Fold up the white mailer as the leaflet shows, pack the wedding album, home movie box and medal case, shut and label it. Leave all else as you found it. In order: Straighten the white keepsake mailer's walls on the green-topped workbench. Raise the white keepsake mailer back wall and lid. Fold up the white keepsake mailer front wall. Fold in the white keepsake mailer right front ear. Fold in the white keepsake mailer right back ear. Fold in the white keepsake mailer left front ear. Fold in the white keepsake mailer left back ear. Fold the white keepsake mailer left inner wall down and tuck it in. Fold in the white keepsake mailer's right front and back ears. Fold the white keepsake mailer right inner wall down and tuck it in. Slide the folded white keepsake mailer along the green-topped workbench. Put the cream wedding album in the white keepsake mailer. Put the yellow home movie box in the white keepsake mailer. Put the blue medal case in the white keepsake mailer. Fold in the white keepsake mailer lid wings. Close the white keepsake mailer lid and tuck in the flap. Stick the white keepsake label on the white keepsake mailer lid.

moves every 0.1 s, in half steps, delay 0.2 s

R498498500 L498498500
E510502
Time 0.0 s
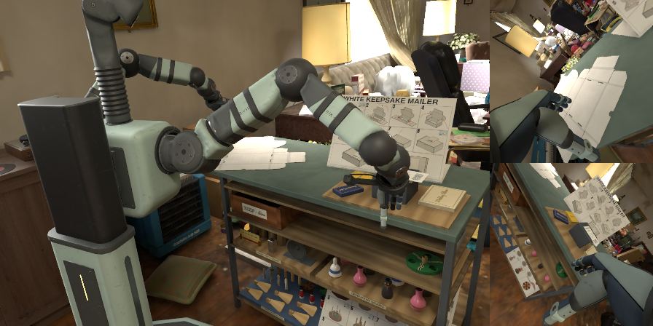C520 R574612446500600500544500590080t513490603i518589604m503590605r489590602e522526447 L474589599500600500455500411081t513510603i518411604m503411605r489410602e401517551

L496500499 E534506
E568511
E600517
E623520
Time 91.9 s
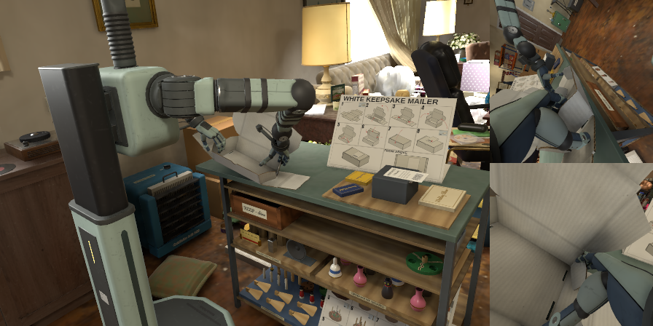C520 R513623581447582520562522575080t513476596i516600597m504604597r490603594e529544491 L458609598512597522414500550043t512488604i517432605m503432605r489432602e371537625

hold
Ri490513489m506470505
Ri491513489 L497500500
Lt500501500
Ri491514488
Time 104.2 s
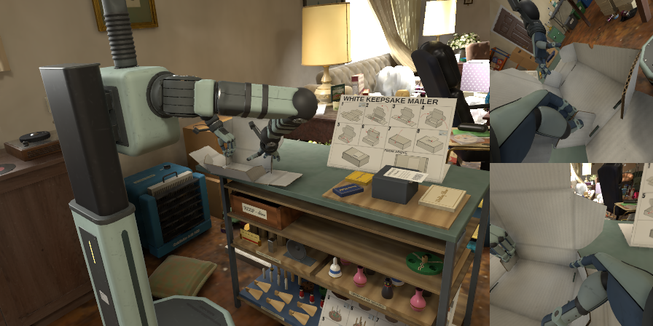C520 R502617585439567542570522568080t513485600i518584606m503621591r485621582e529549486 L470624624505600506421500561000t514466604i518456605m504458605r490462601e391544623

Rm500504497
hold
Rm500503497
Rm500503497 Lt496476488r501505497
R500496497t500497500i499512495m500490508r503484513
R499472487t500495499i499513494m500471514r504481513
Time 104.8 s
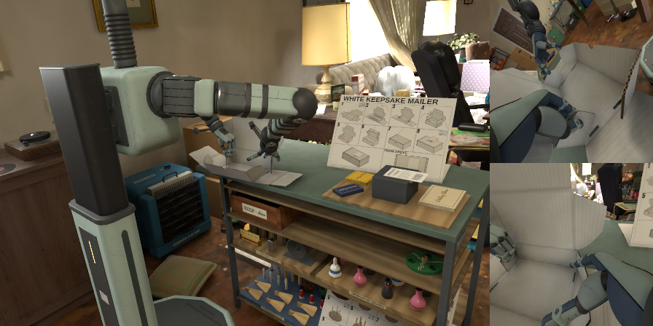C520 R502617585439567542570522568080t513485600i518584606m503627587r485621582e529548486 L470624624505600506421500562000t514466604i518456605m504458605r490462601e391544623

R495452480503500500500t500495498i500513494r503482511
R494462487511498506500i500510494e502498466
R494484500522496513500r501496502
R497498505527496516500m500499500
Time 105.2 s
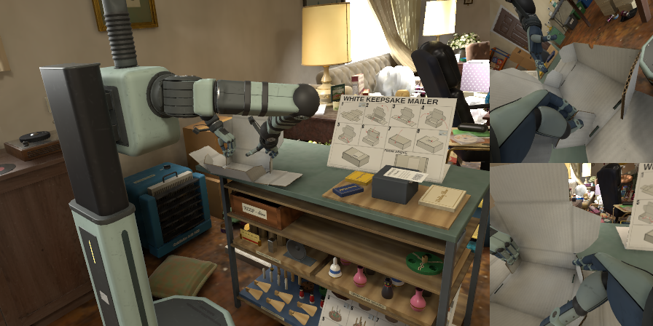C520 R502611582439566543570520568080t513481599i518594602m503601600r489602595e530546483 L470624624505600506421500562000t514467604i518456605m504458605r490462601e391544623

R497498505529496514500
R497498505529496514500
R495498507529496514500
R493500507529496514500
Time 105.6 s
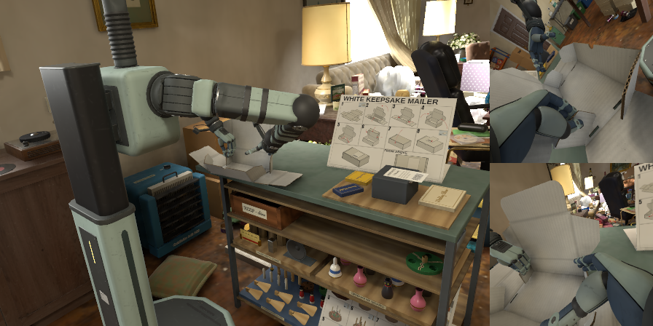C520 R501610584431550552566514574080t513480598i517598600m503599600r490600597e529551478 L470624624505600506421500562000t514467604i518456605m504459605r490462601e391544623

R493500507528496513500 Lm500504498r501506496
R495498507529496514500
R495498507528496513500
R500504508515498508500
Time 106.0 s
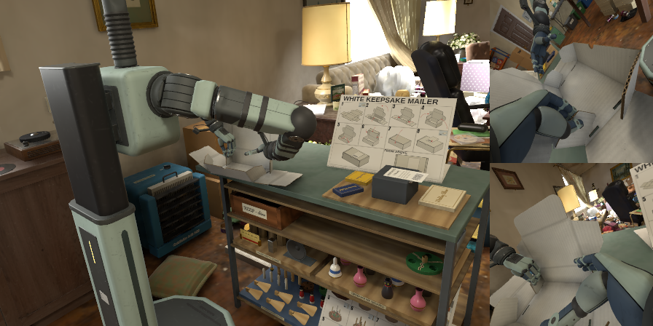C520 R500609585426533558563506577080t513480598i517598600m503599600r490600597e527559477 L470624624505600506421500562000t514467604i518456605m504459605r491462601e391544623

R505508512505500503500
R509508513
R509508513
R509508513
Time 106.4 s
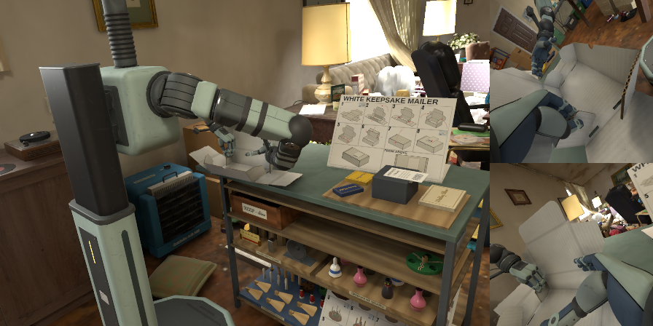C520 R501610587423521560561500579080t513480598i517598600m503599600r490599597e525564480 L470625624505600506421500562000t514467604i518456605m504459605r491462601e391544623

R508508512
hold
R501500501
hold
